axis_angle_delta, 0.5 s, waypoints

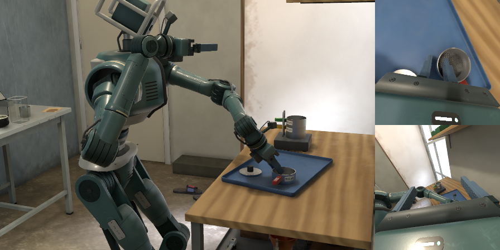R 335 -204 480, 56 82 -7, 82 -57 -4, 110. L 566 -33 35, 50 32 -80, 55 -84 0, 26. Base. Camera 643 -1630 626, -23 94 -26, 97 23 -3

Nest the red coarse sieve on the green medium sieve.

left position: 0.0 0.0 0.0; rotation: 0.38 0.61 0.70 0.7; gripper: 0.0
base: 0.0 0.0 0.0
